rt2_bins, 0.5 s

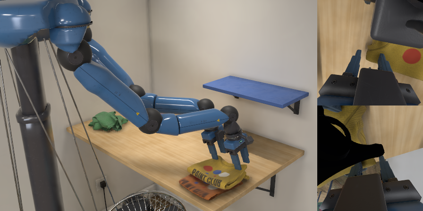R 696 -184 66, 26 -6 -96, 84 52 19, 45. L 634 -78 66, 26 -7 -96, -83 -52 -19, 45. Base. Camera 159 -1428 815, 15 93 -34, 98 -17 -4

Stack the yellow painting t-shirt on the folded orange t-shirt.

0 128 129 151 127 127 128 133 128 127 150 129 128 127 133 128 128 128
